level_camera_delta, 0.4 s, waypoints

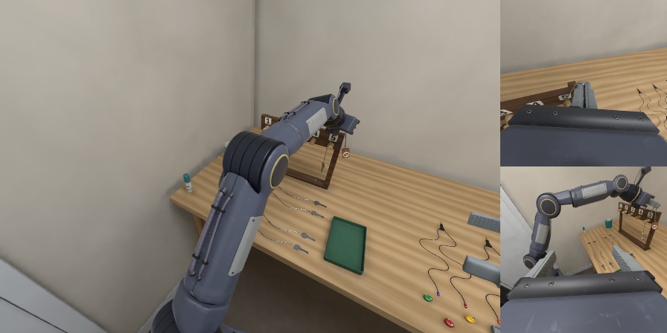R 319 264 165, -70 26 66, 71 15 69, 110. L 339 349 661, 65 53 54, 64 0 -77, 2. Camera 1467, 0 62 78, 100 0 0

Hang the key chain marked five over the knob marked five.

R500500500500500500500 L496599495500500500498
